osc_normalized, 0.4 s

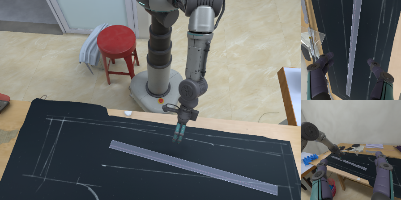R 292 62 396, 34 94 -7, 94 -34 -3, 83, tips 0 -50 96, 8 49 97, -8 49 97. L 333 475 136, 43 26 -86, -70 -50 -50, 61, tips 0 36 96, 8 -36 97, -8 -36 97. Camera 527 584 769, -28 -36 -89, -78 63 -1

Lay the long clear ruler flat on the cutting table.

done
